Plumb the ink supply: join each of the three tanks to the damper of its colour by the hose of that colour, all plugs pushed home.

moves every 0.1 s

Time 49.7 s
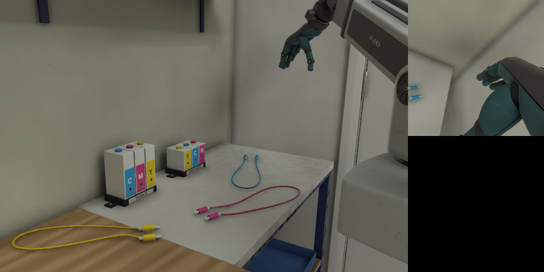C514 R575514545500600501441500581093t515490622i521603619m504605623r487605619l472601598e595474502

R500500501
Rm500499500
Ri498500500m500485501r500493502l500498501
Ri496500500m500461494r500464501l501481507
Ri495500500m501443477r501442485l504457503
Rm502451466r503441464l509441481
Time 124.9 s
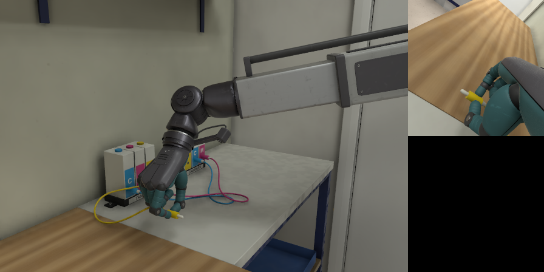C514 R483577410506600495440500420000t518537603i519558603m507532571r492528565l483531557e517524431

R509476523500530500500
R510482527500533500500
R511487530500534500500
R511490532501534500500
R512493535501533500500
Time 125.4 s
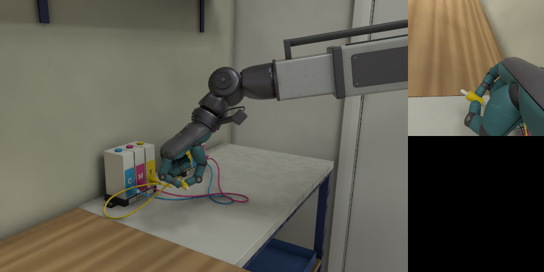C514 R489569425503600493404500470000t518537603i519558603m507533570r492529564l483531556e536516434

R513496537501534500500
R513498538501534500500
R513500539501533500500
R514502540502533500500
R514504541502534500500
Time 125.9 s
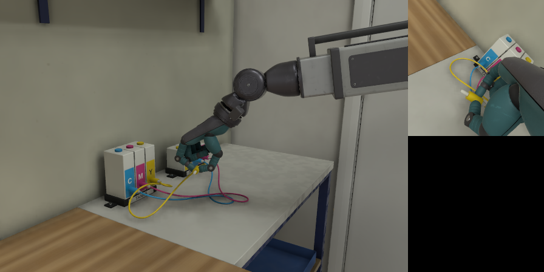C514 R496569445498600493405500532000t518537603i519558603m507533570r492529564l483531556e548514436

R513505541501534500500
R513506542501534500500
R513507541502534499500
R513508540502534499500
R512509540501534499500
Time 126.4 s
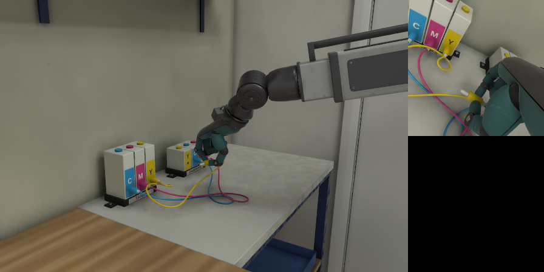C514 R504572466494600495443500582000t518537604i519558603m507533570r492529564l483531556e550517440

R510510539501534499500
R508511537501534499500
R507512535502534499500
R506513533501534499500
R503515530501535499500
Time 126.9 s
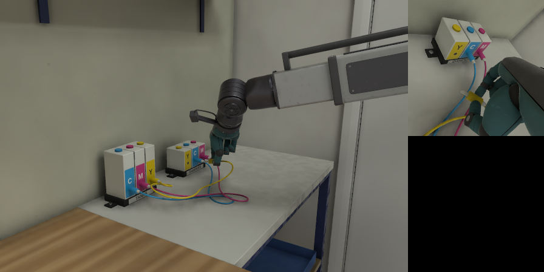C514 R508578485492600500503501600000t518537604i519558603m507533570r492529564l483531556e539522447

R500516525501534498500
R498515521501532498500
R497514516500528499500
R496512512500522499500
R497508507500515499500
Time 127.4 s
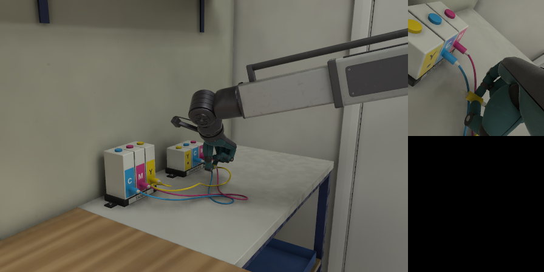C514 R507585494494600504551500586000t518537604i519558603m507533570r492529564l483531556e523529456

R498505504500509499500
hold
hold
hold
R497500503
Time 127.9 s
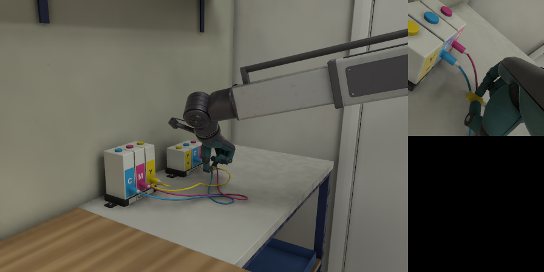C514 R506586494495600504556499583000t518537604i519558603m507533570r492529564l483531556e519530458

R492500506500501501500
R487500508501502501500
R484500510501502501500
R483499511501502501500
R483499511500502502500
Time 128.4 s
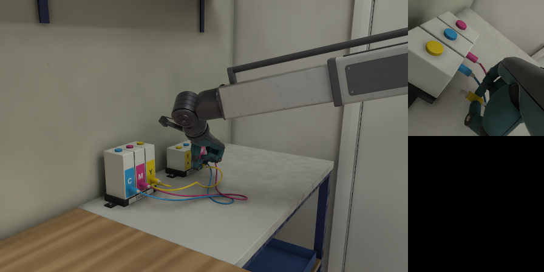C514 R499586499494600506559499581000t518537604i519558603m507533570r492529564l483531556e512531462

R486499509500502502500
R490500507
R494500505t504520485i504482487
R496500503
R497500503500503500500
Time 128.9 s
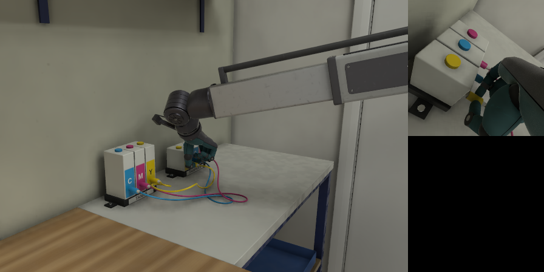C514 R494586502493600506560500580000t518537603i519558603m507533570r492529564l483531556e507531465

R496500503500505500500
R497500503500504500500
hold
hold
R498500503500502500500
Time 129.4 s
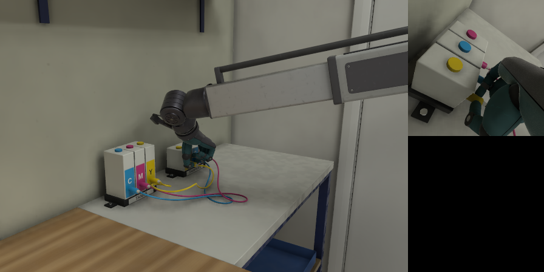C514 R493586502493600506564500577000t517537603i519558603m507533570r492529564l483531556e505531465

R497500504500504500500
R496500504500505500500
R495500504500505500500
R494501505500504500500
R494501505500503500500
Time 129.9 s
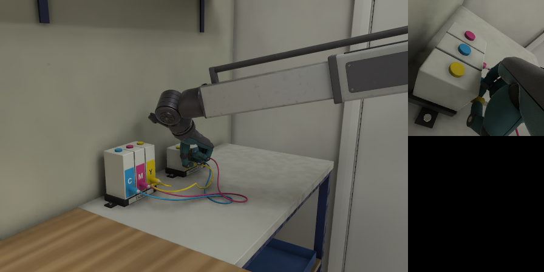C514 R492586503493599507570499571000t515538603i519558604m507533570r492529564l483531556e501531467

R493501506499502500500
R494500505
Rt506519486i505481485
hold
hold
R499500502500492500500
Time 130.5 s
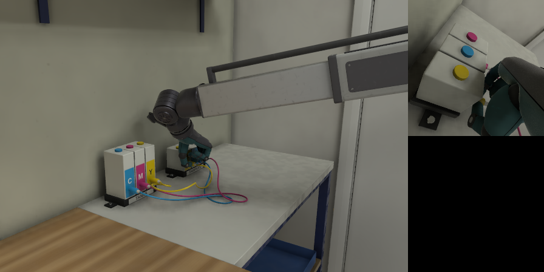C514 R491586504493600507571500570000t514538603i519558604m507533570r492529564l483531556e500531468

R502500500500485500500
R504500499500488499500
R504500499
hold
hold
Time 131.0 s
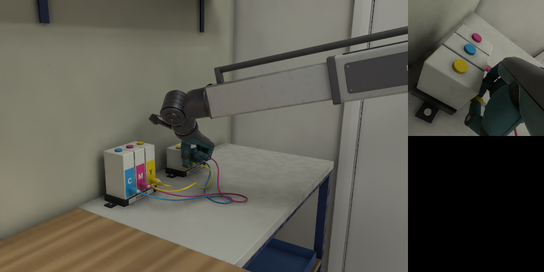C514 R492586503493600506560499580000t517537604i519558603m507533570r492529564l483531556e505531466

R499500502
R496500503499502500500t501515489i503486490r500500499
Rt501506497i501495497l500500501
R500500502t502499500i500501500r499500500l499500500
R502494500r499500500l501500500
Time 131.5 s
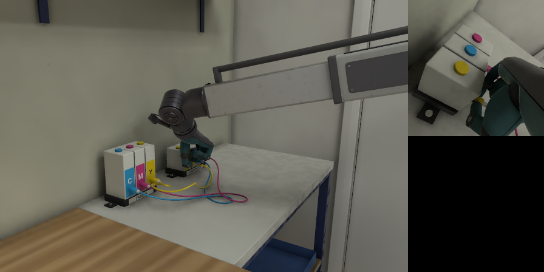C514 R492586503493600506562500579000t516537604i519559604m507533570r492528564l482531557e504531466

R504486499t502499500r500501500l501500500
R510474495t500499500i500501500r501500500
R516464491t500495501i499504501m500502505r500500503l500499504
R524456486500499500500t500493500i499507501m500501510r500500503l500499507
R529454483t500493501i499506502m500502512r499502509l499501507
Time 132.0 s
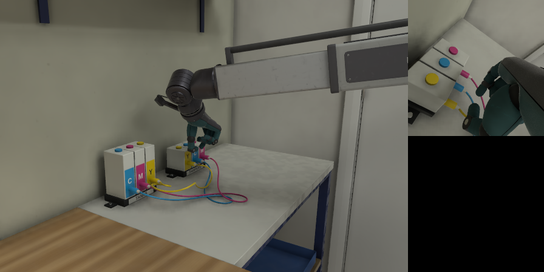C514 R498570499493600506561500579002t518532604i518563604m507534575r492529568l483530560e511517462

R530458482500499500500t500496500i499504501m500501507l500501505
R528466484m500502504r500502506
R521476489t500500499m500501503r500501504l500501506
R513486493l500501506
R506494497m499501503r500500502l500501505
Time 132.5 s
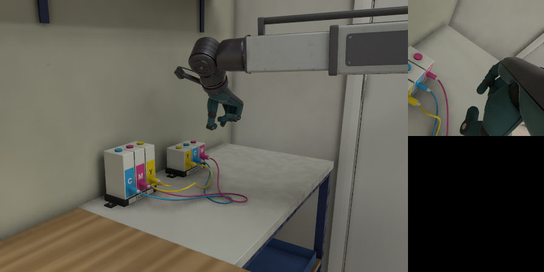C514 R511554491492600506560500580008t518528604i518567605m507535584r491531577l482532568e524503454

hold
Rm500501502
hold
hold
hold
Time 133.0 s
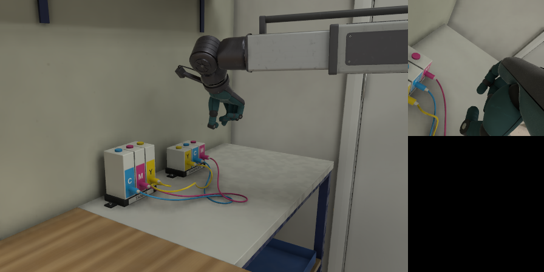C514 R511553491493600506560500580009t518528604i518567605m507536586r492531578l482532570e525503454

hold
hold
hold
hold
hold
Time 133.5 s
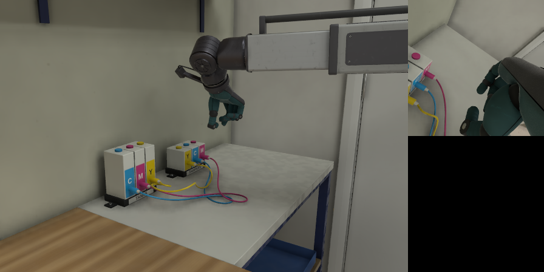C514 R511553491493600506560500580009t518528604i518567605m507536586r492531578l482532570e525503454

done
